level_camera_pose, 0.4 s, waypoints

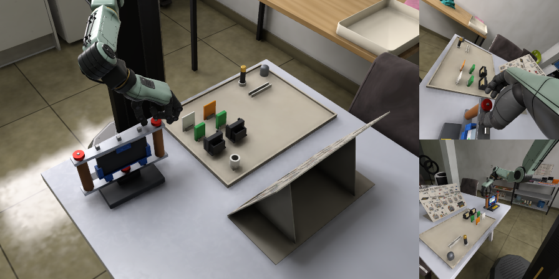R -144 823 893, 0 100 0, 97 0 25, 50, tips 19 21 149, 31 91 150, 8 91 150, -14 48 80. Base. Camera 1778, 0 71 70, 100 -1 0
R464706473500600500597500525050t500500500i500500500m500500500r500500500 B500500500

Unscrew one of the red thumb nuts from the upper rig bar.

R473705471500600500597500525041t500502500i500499500r500501500
